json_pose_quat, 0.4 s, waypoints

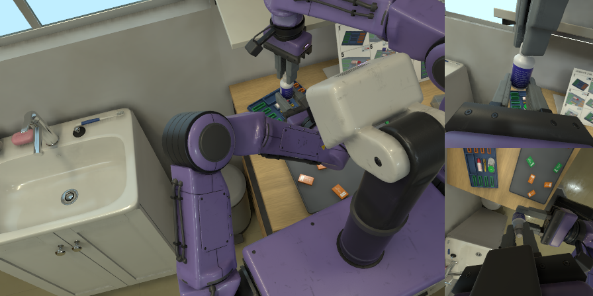R 474 -109 1208, -1 0 -100, -93 -38 0, 18. L 472 -109 1134, 99 -3 -17, -3 -100 0, 31. Base. Camera -71 197 1827, 56 -12 -82, -39 -91 -14
{"right": {"position": [0.474, -0.109, 1.208], "rotation": [0.001, 0.829, -0.559, -0.003], "gripper": 0.018}, "left": {"position": [0.472, -0.109, 1.134], "rotation": [0.010, 0.764, -0.013, 0.645], "gripper": 0.031}, "base": [0.000, 0.000, 0.000]}

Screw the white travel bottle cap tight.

{"right": {"rotation": [0.002, 0.827, -0.563, 0.001], "gripper": 0.054}, "left": {"rotation": [0.004, 0.763, -0.008, 0.646], "gripper": 0.021}}
